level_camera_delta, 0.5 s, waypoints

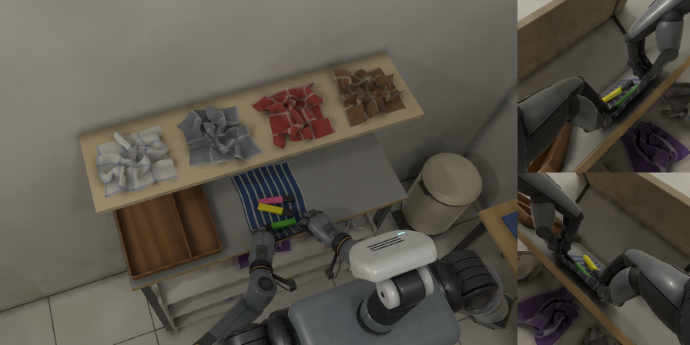R 181 1463 614, -35 84 41, -54 -54 65, 0, tips 18 41 121, 24 57 124, 6 56 124, -13 53 121. L 59 1465 575, 0 84 54, 0 54 -84, 0, tips 17 -38 124, 24 -51 125, 6 -49 124, -13 -48 121. Base. Camera 1501, 2 88 48, 100 -3 0

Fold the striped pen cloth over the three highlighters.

R492486521488500490500t500503500i500497500m500498500r500500500 L494486520483500500500t501490497i499508497m500501500r500500500 B500500500
